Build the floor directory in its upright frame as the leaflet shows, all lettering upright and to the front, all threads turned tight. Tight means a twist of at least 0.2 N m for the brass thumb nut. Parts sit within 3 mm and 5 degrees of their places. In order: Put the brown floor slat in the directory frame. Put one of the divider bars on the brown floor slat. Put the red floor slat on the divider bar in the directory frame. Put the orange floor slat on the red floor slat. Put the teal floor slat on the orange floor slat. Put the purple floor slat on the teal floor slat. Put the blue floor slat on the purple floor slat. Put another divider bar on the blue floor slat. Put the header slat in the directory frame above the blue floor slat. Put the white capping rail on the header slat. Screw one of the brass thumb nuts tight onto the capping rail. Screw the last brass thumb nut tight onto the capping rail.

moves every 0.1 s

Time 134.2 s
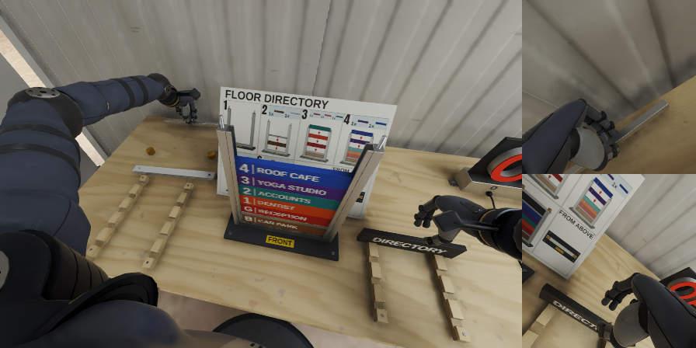C549 R588610302500600500521500598024t515527624i524566625m506567625r490540566l479539560e635551216 L432628426500600500486500401006t515466624i523444625m505445625r491465564l479460552e408556328 E523550

L509464489505500501500
L511458483510500501500
L514458479515501501500
L515460478518501501500
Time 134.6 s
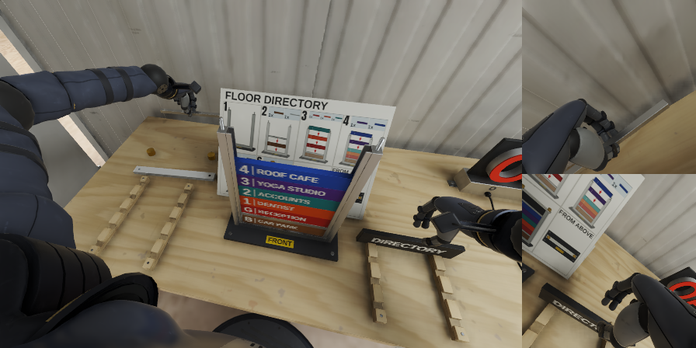C549 R588611302500600500521500598024t515527624i524566625m506567625r490540566l479539560e635553216 L437612419498598518485517403006t515466624i523444625m505445625r491465564l479460552e397548321 E523550

L516462478519501501500
R500500500 L516462477519501500500
L518459476518501500500
L519456475513501499500
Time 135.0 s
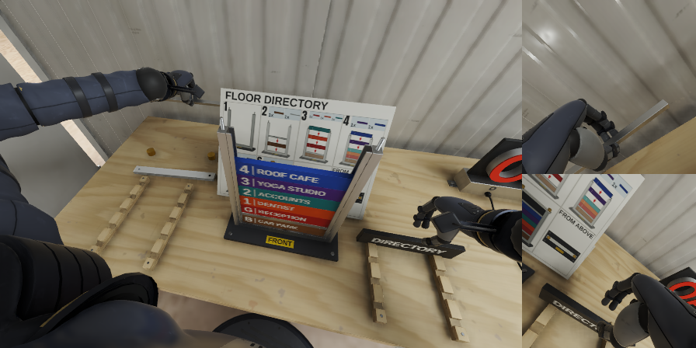C549 R588611302500600500521500598024t515527624i524566625m506567625r490540566l479539560e635553216 L443597411498591541484540410006t515466624i523444625m505445625r491465564l479460552e386548310 E523550

L520454474507501499500
L520455474502502499500
L521456473500502499500
L522456472498502499500
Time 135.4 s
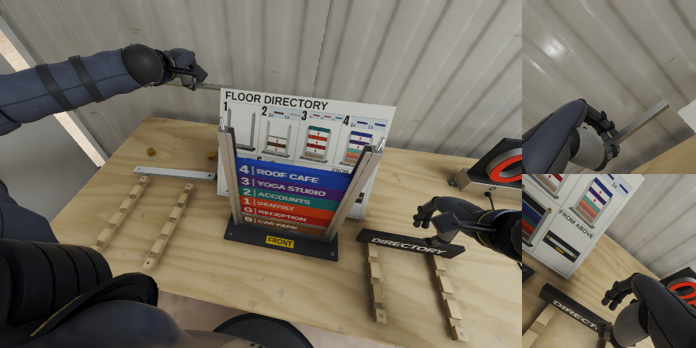C549 R588611302500600500521500598024t515527624i524566625m506567625r490540566l479539560e635553216 L453575398501588547484546413006t515466624i523444625m505445625r491465564l479460552e383547306 E523550

L523457471497502498500e503487501
Re500497500 L525458471497502498500e504485503
L525460470498502498500e506484504
L527463468498502498500
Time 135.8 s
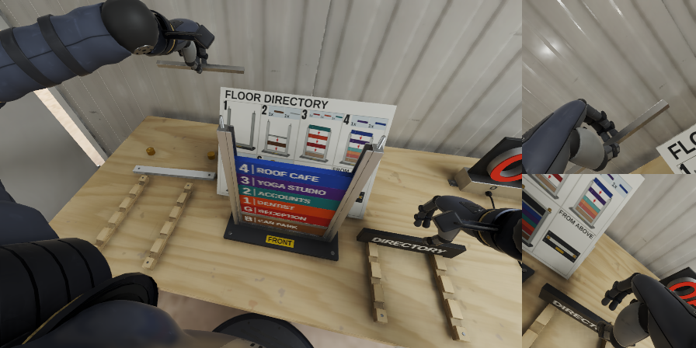C549 R588610302500600500521500598024t515527624i524566625m506567625r490540566l479539560e635551216 L463557386505590544483544412006t515466624i523444625m505445625r491465564l479460552e384541307 E523550

L528464466497502498500
L529467464497502498500
L530471463497502497500
L532475461497502497500
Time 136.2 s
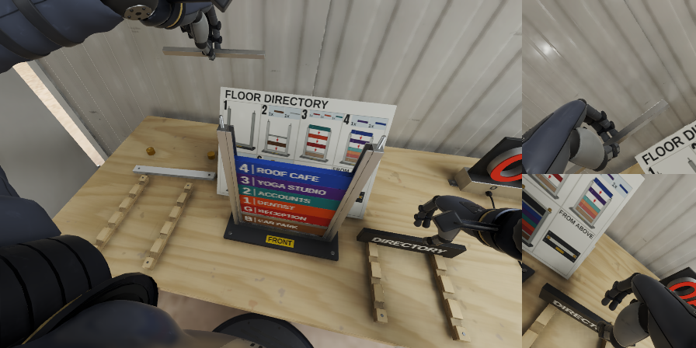C549 R588610302500600500521500598024t515527624i524566625m506567625r490540566l479539560e635551216 L474545372509591541482542411006t515466624i523444625m505445625r491465564l479460552e389533310 E523550

L533478460497502497500
L533482459497502497500e520473508
L533486458496502497500e522471506
L534489457493502497500e526470507
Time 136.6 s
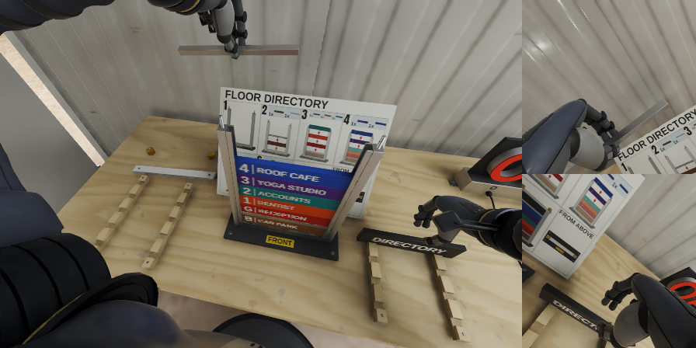C549 R588610302500600500521500598024t515527624i524566625m506567625r490540566l479539560e635551216 L490537352515592536481538410006t515466624i523444625m505445625r491465564l479460552e397522314 E523550

L534493456490502499500e530469507
L533496457487502502500e535468506
L532498457484501505500e540469505
L531499457483501508500e543470504
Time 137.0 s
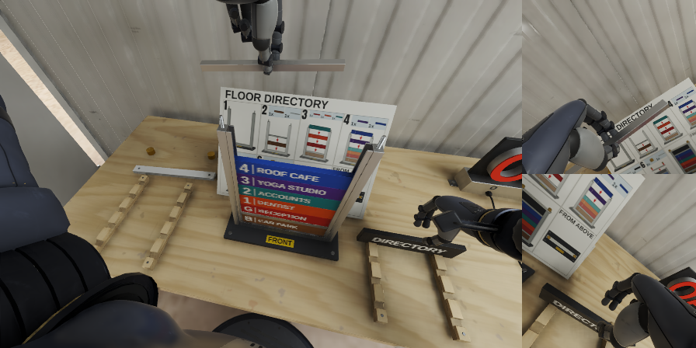C549 R588610302500600500521500598024t515527624i524566625m506567625r490540566l479539560e635551216 L502535335513597520479522405006t515466624i523444625m505445625r491465564l479460552e412509316 E523550

L529503456483501509500e544472502
L525509458487501508500
L520515463491501507500
L512519476
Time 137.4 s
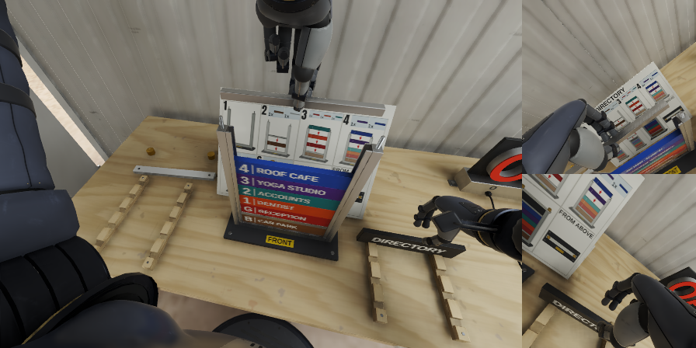C549 R588610302500600500521500598024t515527624i524566625m506567625r490540566l479539560e635551216 L513540315500600500476500403006t515466624i523444625m505445625r491465564l479460552e429499317 E523550

L505520490498501501500
L500513498
L499505500
hold
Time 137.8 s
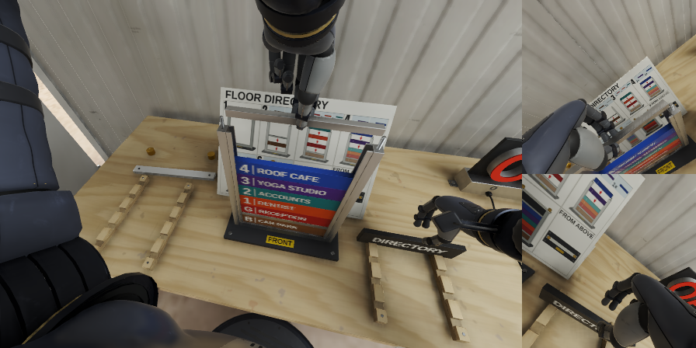C549 R588610301500600500521500598024t515527624i524566625m506567625r490540566l479539560e635551216 L514545314500600499476499403006t515466624i523444625m505445625r491465564l479460552e432500318 E523550

hold
hold
hold
L499506501
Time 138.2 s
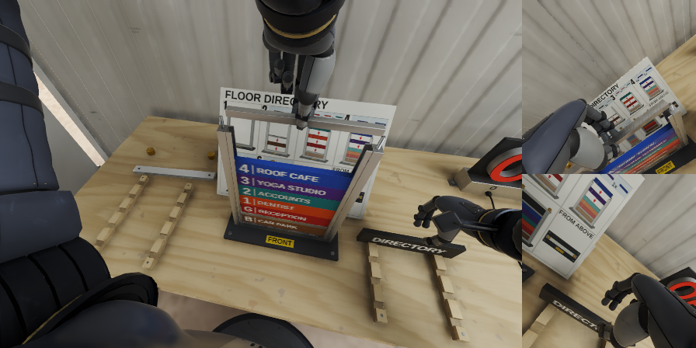C549 R588610302500600500521500598024t515527624i524566625m506567625r490540566l479539560e635551216 L514545314500600499476499403006t515466624i523444625m505445625r491465564l479460552e431500318 E523550

L498512501500501499500
L498513501
L498511501500501499500
L499510501
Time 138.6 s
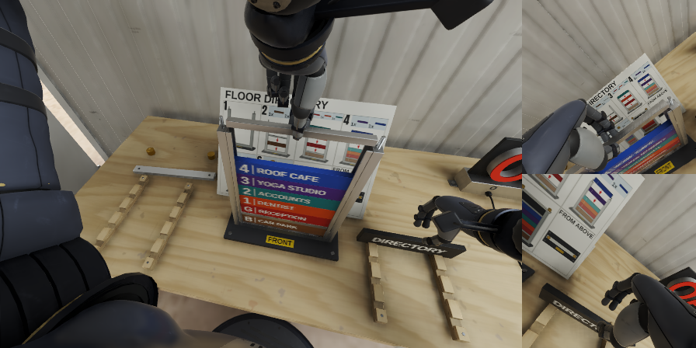C549 R588610302500600500521500598024t515527624i524566625m506567625r490540566l479539560e635551216 L513550314501600499474499403006t515466624i523444625m505445625r491465564l479460552e430502320 E523550

L500509500
L500508500
L500507500
L500507500e500500500
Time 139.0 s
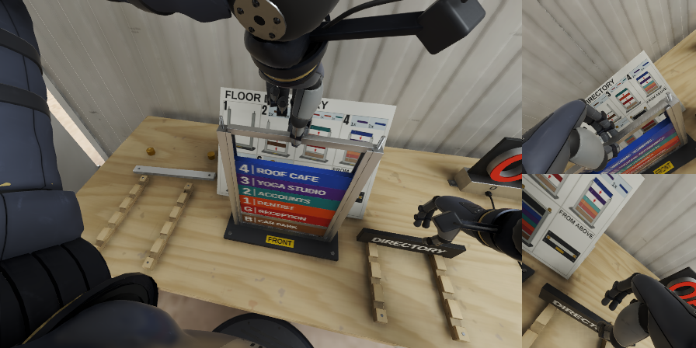C549 R588610302500600500521500598024t515527624i524566625m506567625r490540566l479539560e635551216 L513554315501600499474499403006t515466624i523444625m505445625r491465564l479460552e430504321 E523550

L500507500e500500499
hold
L500501500
hold
hold
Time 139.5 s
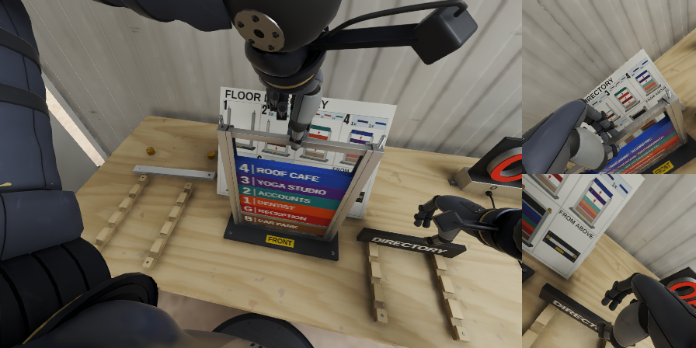C549 R588610302500600500521500598024t515527624i524566625m506567625r490540566l479539560e635551216 L513555315501600499474500403006t515466624i523444625m505445625r491465564l479460552e431503321 E523550

L500505500
L500511500
L500517500
L500520500
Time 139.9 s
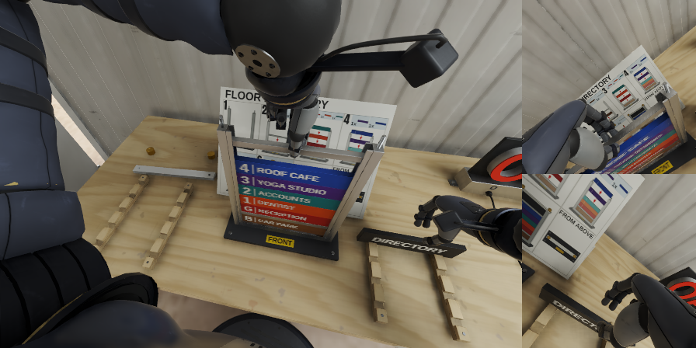C549 R588610302500600500521500598024t515527624i524566625m506567625r490540566l479539560e635551216 L513560315501600499474500403006t515466624i523444625m505445625r491465564l479460552e431505322 E523550

L500520500
L500518500
L500513500
L500509500
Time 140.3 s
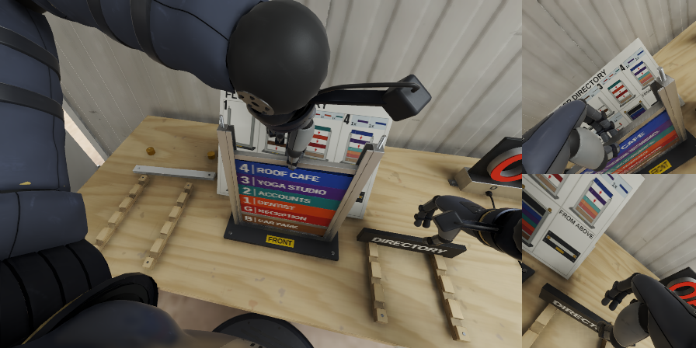C549 R588610302500600500521500598024t515527624i524566625m506567625r490540566l479539560e635551216 L513567314501600499474499403006t515466624i523444625m505445625r491465564l479460552e433507324 E523550

hold
L500501500
hold
hold
R498509500 Lt501488496i499506498m500505497r500501501
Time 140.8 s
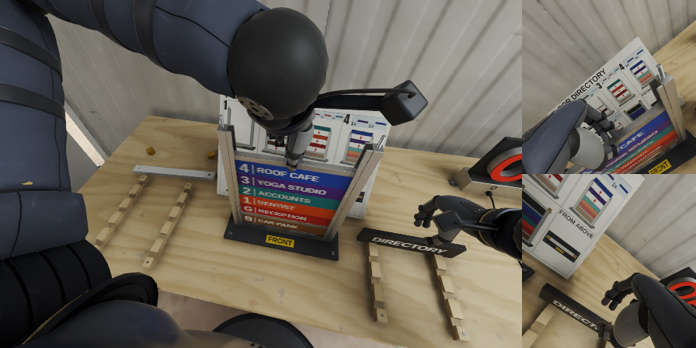C549 R588610302500600500521500598024t515527624i524566625m506567625r490540566l479539560e635551216 L513568315501600499474500403006t515466624i523444625m505445625r491465564l479460552e433508325 E523550

R497518501 Lt499500500i500501500m500501500r500500501
R497522501 Lt500501500i500498500m500499500r500499500
R498521501500499500500 Lt500502500i500497500m500497500r500499499
R499517500 L500500500t500503500i500496500m500496500
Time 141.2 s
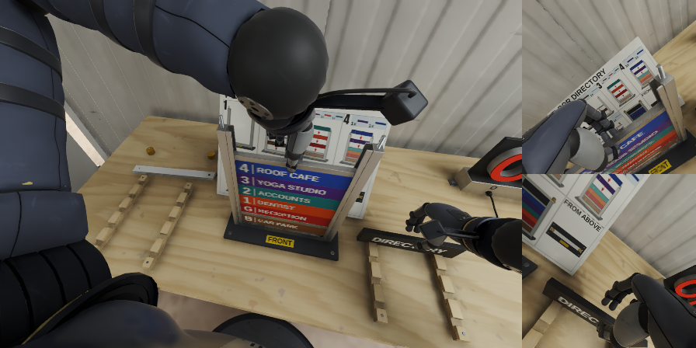C549 R587618302500600500521500598024t515527624i524566625m506567625r490540566l479539560e635554218 L513568315501600499474499403011t515469624i523442625m505443625r491464564l479460552e433508325 E523550

R500512500500500500500 L500499500t500507500i500491500m500490500r500499500l500500502
R500506500 L500495500i500491500m501490500r500498500l500501503
L500491500t500503500
L499488500l501501503
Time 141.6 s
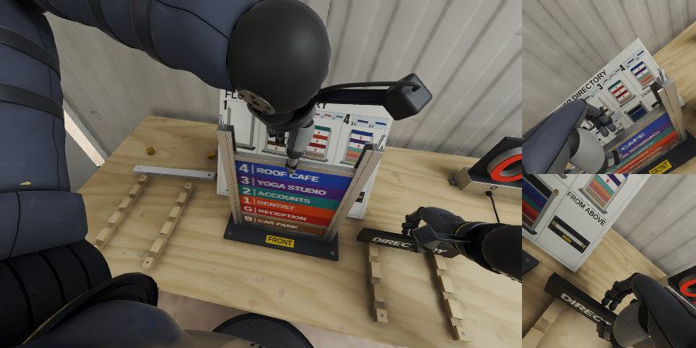C549 R587622302500600500520500598024t515527624i524566625m506567625r490540566l479539560e635556219 L513566315501600499474500403027t515475624i523433625m506433625r491463564l479461555e433507324 E523550

L499488499r499499501l500500502
L500492499r499499501l500500502
Li501500500r500499501l500500502
Lr500499501
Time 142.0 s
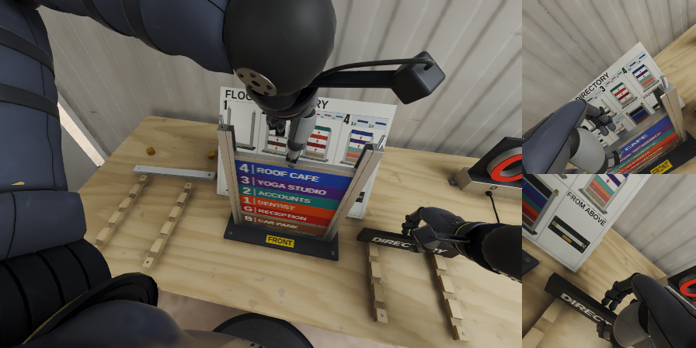C549 R587622302500600500521500598024t515527624i524566625m506567625r490540566l479539560e635556219 L513563314501600499474500403028t515475624i523432625m506432625r490462565l479461557e432506323 E523550

Lr500499501l500500502
Rt500503500i500495500m500496500 Lr500499501
Rt500504500m500495500 Lr500499501
Ri500494500m500495500
Rt500503500i500494500m500495500
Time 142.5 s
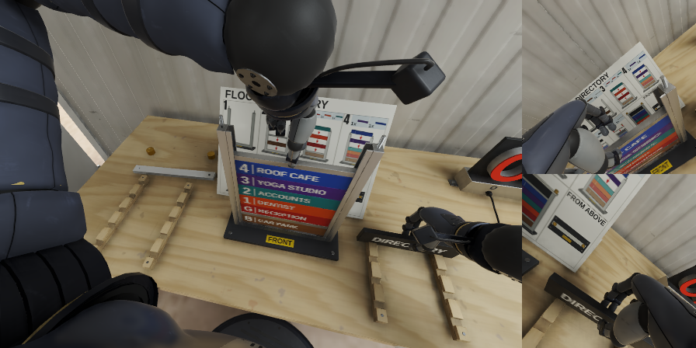C549 R587621302500600500521500598016t515531624i524561626m506562625r490540566l479539560e635556219 L513563314501600499474499403028t515475624i524432625m506432625r490460566l479461560e432506323 E523550

Rt500503500i500494500m500495500
Rt499503500i500494499m500495500
Rt499501500i500499499m500495500
Rt500499500m500495500
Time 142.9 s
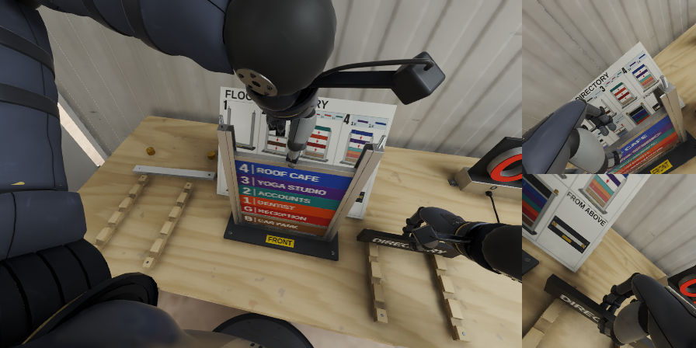C549 R587621302500600500521500598010t515532624i524556625m506557626r490540566l479539560e635556219 L513563314501600499474499403028t515475624i524432625m506432625r490460566l479461560e432506323 E523550

Rt501507498i499496499m500498498
Rt502522492i498489496m500492495r500501498l500500498
Rt504534486i496484494m499487492r500500497
Rt504535484i496482492m499484491r500500497l500500497
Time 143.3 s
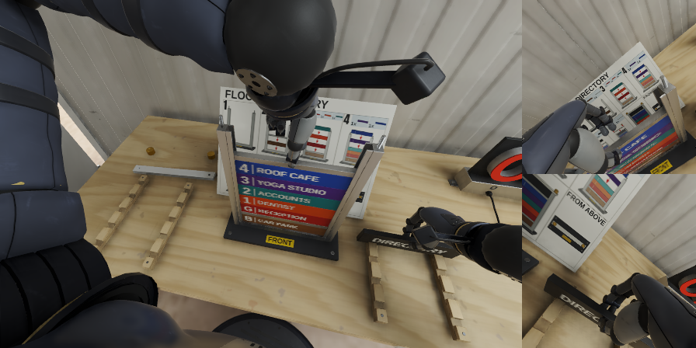C549 R587622302500600500521500598007t515534624i523556625m507556625r490540564l479540558e635556218 L513563314501600499474499403028t515475624i524432625m506432625r490460566l479461560e432506323 E523550

Ri496481492r500500497
Rr500500497l501500498
Rt504535483i492483492r500500497l501501498
Rr500500497l500501498
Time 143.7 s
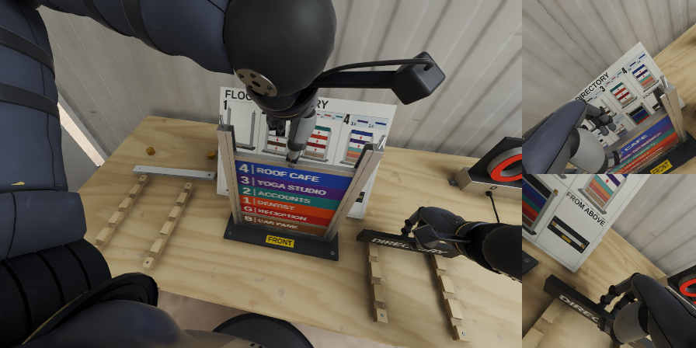C549 R587621302500600500521500598006t516533625i529553625m501554624r490540561l479540555e635556218 L513563314501600499474499403028t515475624i524432625m506432625r490460566l479461560e432506323 E523550

hold
Rt503536482r500497502l500500498
Ri492488494
Rr500497503
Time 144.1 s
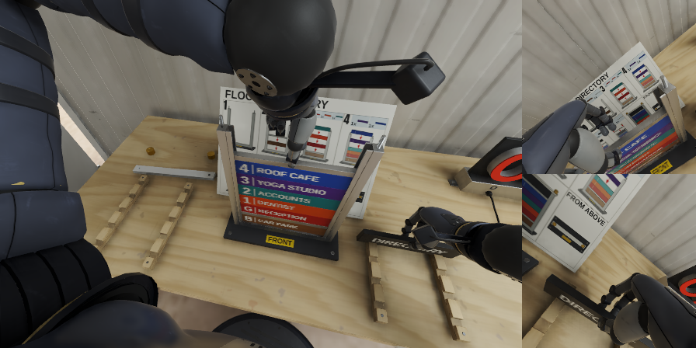C549 R587621302500600500521500598006t515534624i526555625m501555624r491537561l479540553e635556218 L513563314501600499474499403028t515475624i524432625m506432625r490460566l479461560e432506323 E523550

Rt503535483i494487494r500497503
Rt504533484i496485494m504484491r500497503
hold
hold
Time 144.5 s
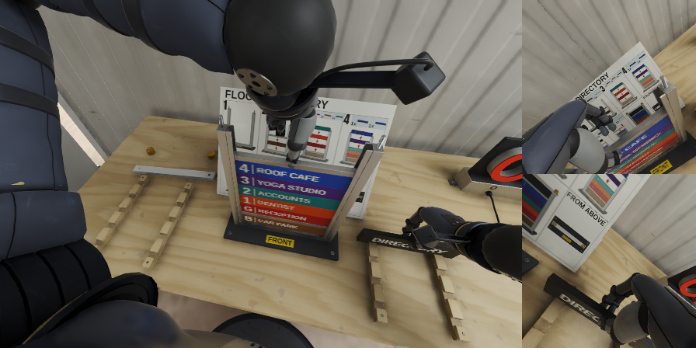C549 R587621302500600500520500598006t516535624i525556626m509555625r491534565l479540553e635556218 L513563314501600499474499403028t515475624i524432625m506432625r490460566l479461560e432506323 E523550

hold
hold
hold
R500492499 L497494505t500504500i500495500m500495500e494497497
R500483499 L494487512501499499500
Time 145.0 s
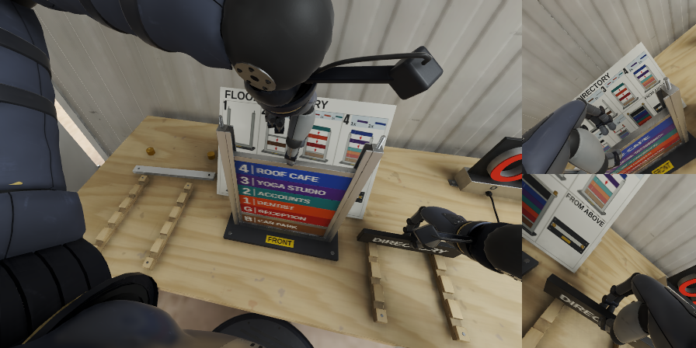C549 R587620302500600500521500598006t516534624i525555626m509555624r491534565l479540553e635556218 L512561316501600499474500403032t515477624i524429625m506429625r490460566l479461560e431506323 E523550

R499475500 L486483524504499497500
R498471501 L479483534507499495500
R497462506503500499500 L473486541511499493500
R496455512506500497500e500483504 L470489542515499492500
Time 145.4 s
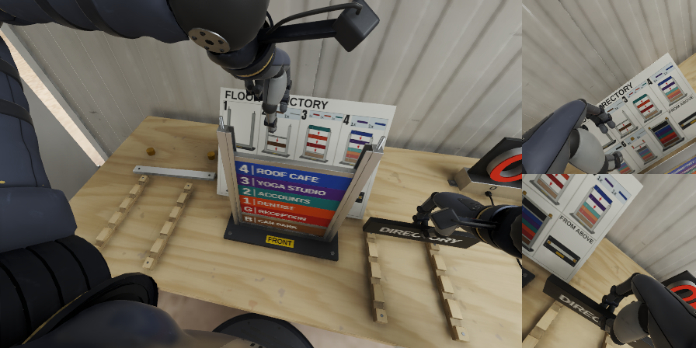C549 R586609303500600502521498598006t516534624i525555626m509555624r491534565l479540553e635552217 L505555329508599509476510403036t515479624i524427625m506427625r490460566l479461560e417512321 E523550

R493453518511500496500 L468493541517498493500
R489454522515500495500 L467496540517498494500e459528486
R486455525518500496500 L466501540514498497500
R484457525518500496500 L463506538511497500500
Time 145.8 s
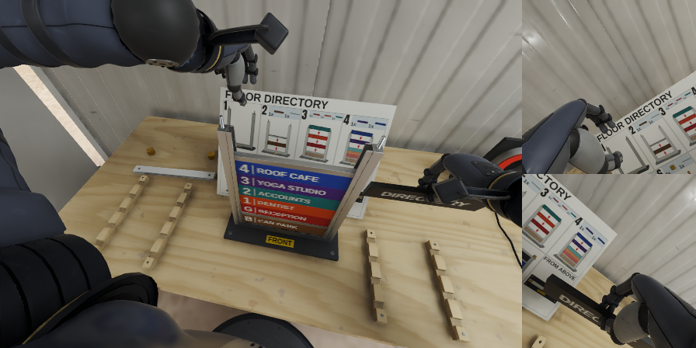C549 R582586314507597525520474594006t516534624i525555626m509555624r491534565l479540553e634546223 L490554349515593533480535409037t515479624i524427625m506427625r490460566l479461560e398524316 E523550

R482456523516499498500 L461512536507497503500
R479453519513499499500 L460516533504497504500
R476451513508500501500e492477523 L459520529503497504500
R474451507503500502500e489471523 L458524525502497504500
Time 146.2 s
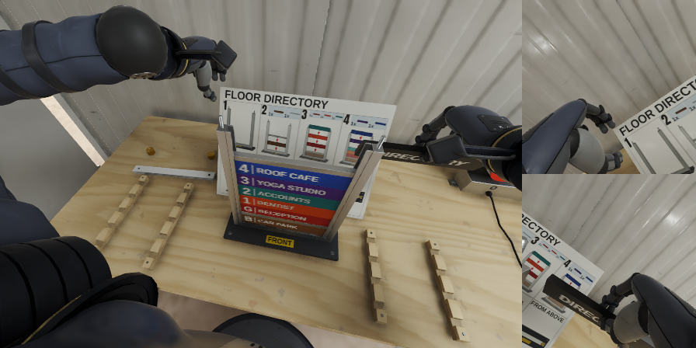C549 R572566322507591540519459589006t516534624i525555626m509555624r491534565l479540553e632539232 L472561363509592539482540410037t515479624i524427625m506427625r490460566l479461560e386537308 E523550

R472451502500499503500e487470521 L457528519502497504500
R469453497500499503500e486470520 L458531514502497503500
R466455494500499504500e483469519 L459535508501497503500
R463458492499499504500e480468520 L460537504500497504500
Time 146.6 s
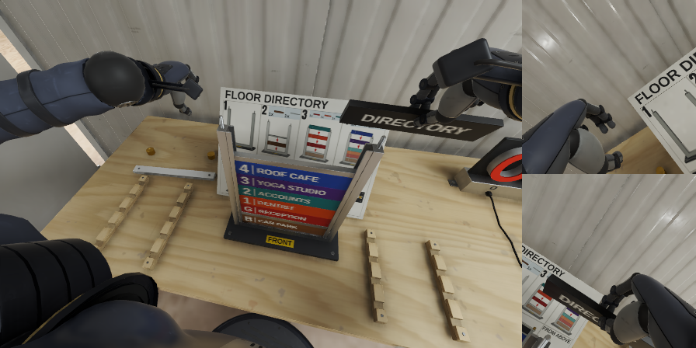C549 R561549321503592540520460590006t516534624i525555626m509555624r491534565l479540553e626526241 L457573368503591540484540410037t515479624i524427625m506427625r490460566l479461560e376550296 E523550

R459462492495499504500e475467523 L461538501496498504500
R457466493491499504500e469465526 L463539498491498503500
R454473494486500503500e463466529 L466541497486498501500
R452478496482500502500e457468531 L470542496483498500500
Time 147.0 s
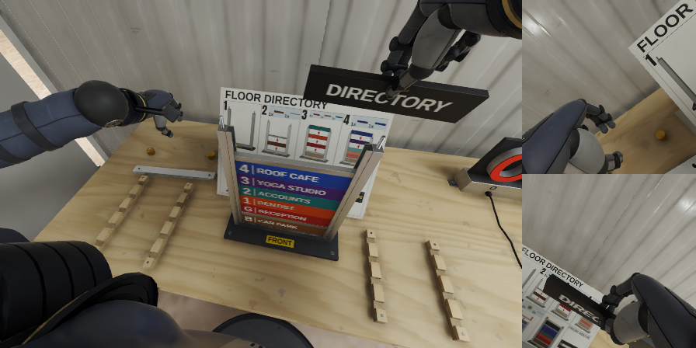C549 R540534317497597525521477595006t516534624i525555626m509555624r491534565l479540553e613512252 L439592368498596526485526405037t515479624i524427625m506427625r490460566l479461560e371557284 E523550

R450485497481499500500e452472531 L473544495482498499500
R450490497482499499500e450476529 L476545495483498499500
R452498497485500498500e452482525 L482547496486499499500
R458505497490500498500 L488545497489499498500
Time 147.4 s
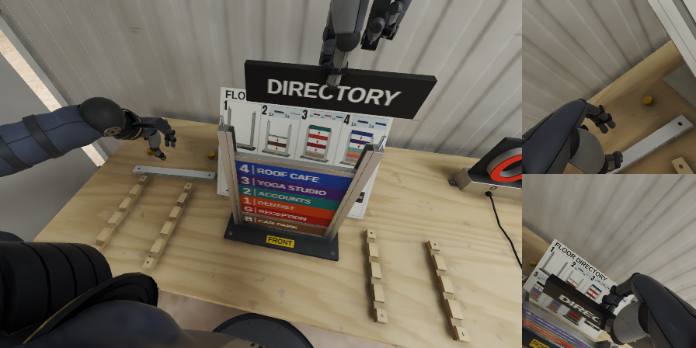C549 R519531315499600500520500598006t516534624i525555626m509555624r491534565l479540553e592501264 L430612365499600503487503401037t515479624i524427625m506427625r490460566l479461560e371559281 E523550

R473513498495500499500 L494536498
R489516499 L498525498498500500500
R498511499 L501512499
L501503500
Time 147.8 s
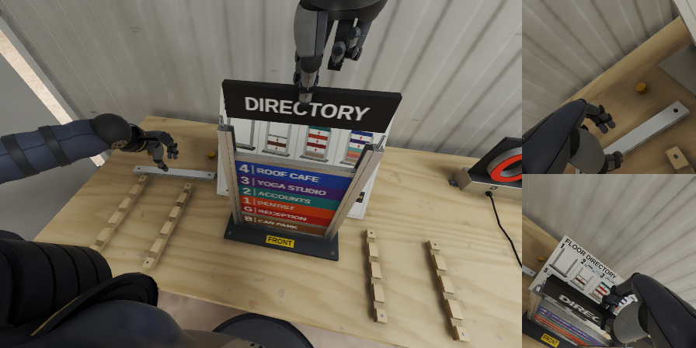C549 R514536314500600498520502598006t516534624i525555626m509555624r491534565l479540553e586501268 L429621364500600500488500401037t515479624i524427625m506427625r490460566l479461560e371558282 E523550

hold
hold
hold
R501505501500500501500
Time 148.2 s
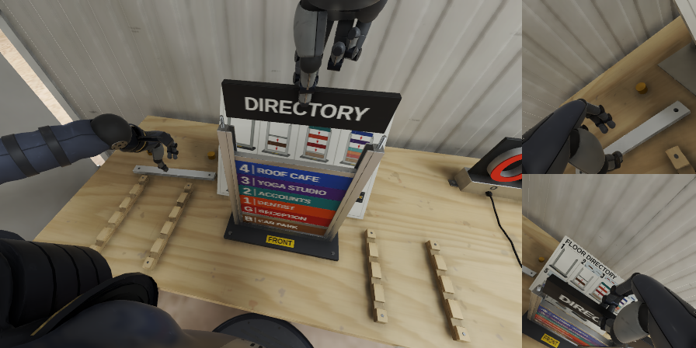C549 R514536314499600498520502598006t516534624i525555626m509555624r491534565l479540553e586502269 L429621364500600500488500401037t515479624i524427625m506427625r490460566l479461560e371558283 E523550

R501511501501500501500
R500513500501500501500
R499511500501501501500
R500509500
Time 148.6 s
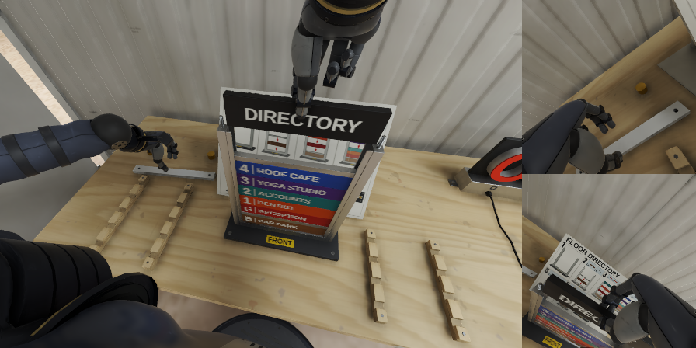C549 R513541315498600499521502598006t516534624i525555626m509555624r491534565l479540553e587504270 L429621364500600500488500401037t515479624i524427625m506427625r490460566l479461560e371558283 E523550

R500508500
R501507500
R500507500
R500506500
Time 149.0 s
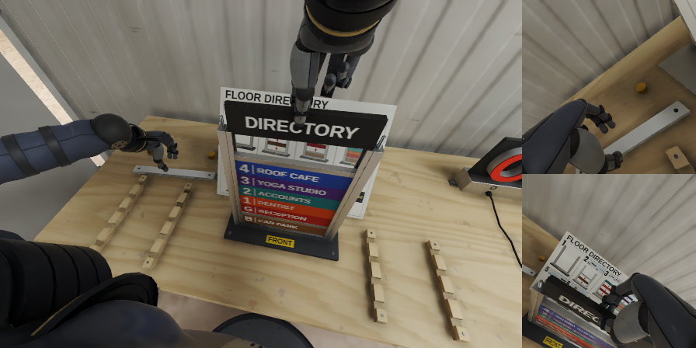C549 R513545315498600499521501598006t516534624i525555626m509555624r491534565l479540553e588505270 L429621364500600500488500401037t515479624i524427625m506427625r490460566l479461560e371558283 E523550

R501506500
R502504500
hold
hold
R502497500
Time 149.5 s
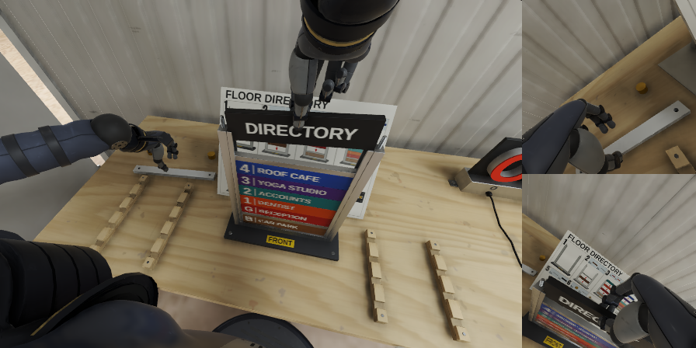C549 R513546315498600499521501598006t517534624i525555626m509555624r491534565l479540553e588506271 L429621364500600500488500401037t515479624i524427625m506427625r490460566l479461560e371558283 E523550

R502494500
R502492500
R501490500
R500489500
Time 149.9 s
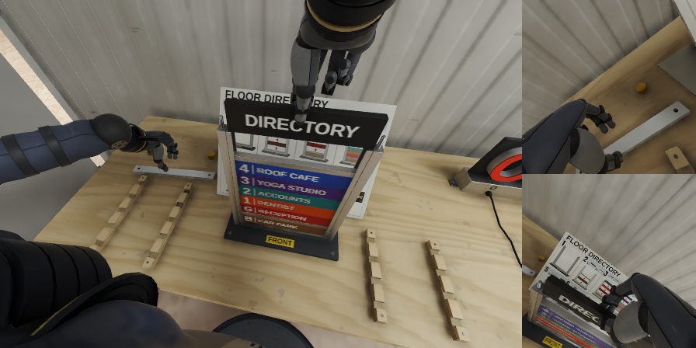C549 R514543315498600499521501598006t516534624i525555626m509555625r491534565l479540553e587505270 L429621364500600500488500401037t515479624i524427625m506427625r490460566l479461560e371558283 E523550

R500489499
R500490499
R500492500
R500495500
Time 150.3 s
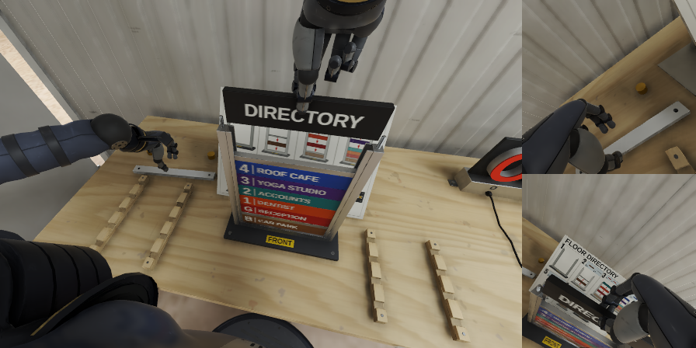C549 R514539315498600499521501598006t516534624i525555626m509555625r491534565l479540553e587503270 L429621364500600500488500401037t515479624i524427625m506427625r490460566l479461560e371558283 E523550

hold
hold
hold
R500505499501500500500
